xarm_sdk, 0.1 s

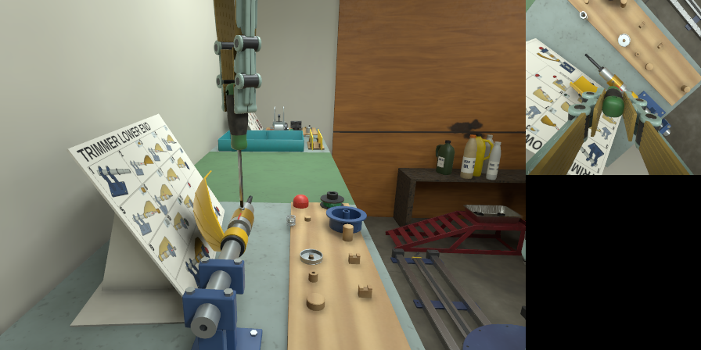R 916 388 321, -1 0 -100, -59 81 1, 31. Base. Camera 833 904 347, 9 -96 -28, -100 -9 -1
arm.set_servo_cartesian([915.8, 388.3, 321.1, 179.7, -0.3, -143.9])
arm.set_gripper_position(147)
base.move(0.0, 0.0, 0.0)

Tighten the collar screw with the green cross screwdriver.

arm.set_servo_cartesian([915.8, 388.3, 324.6, 179.7, -0.3, -143.2])
arm.set_gripper_position(106)
